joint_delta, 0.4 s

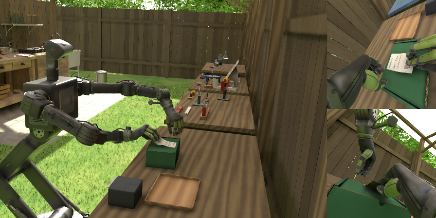R joints 71 9 -106 87 -33 -89 118, 606 42 922, 91 9 -41, 42 -12 90, 0, tips 15 38 123, 20 48 125, 4 51 123, -12 49 121, -27 48 109. L joints 89 26 -86 60 92 -51 -9, 675 112 935, 7 -3 -100, -76 65 -7, 22, tips 15 -28 124, 21 -65 126, 4 -66 125, -12 -66 121, -27 -68 110. Torso joints 359. Base. Camera 962 -1571 1514, -19 95 -25, 98 21 5

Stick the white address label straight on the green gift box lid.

R495493503502501484490501t501511496i500496498m500497499r500501500l500500500 L493461510461511491462499t500500500i500500500m500501500r500500500l500500500 B500500500
